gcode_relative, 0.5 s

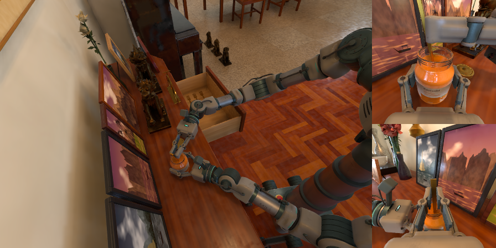R 645 -132 332, 52 85 -3, 85 -52 0, 10. L 654 -136 249, 83 -54 -13, -54 -84 1, 69. Base. Camera 573 193 897, 2 -62 -78, -98 13 -13

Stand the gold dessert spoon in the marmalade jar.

T1 G91 G1 X0.5 Y-0.5 Z-4.2 A0.0 B0.0 C0.3 S0.0
T2 G91 G1 X-0.4 Y-0.3 Z0.1 A-0.1 B-0.2 C0.0 S60.1
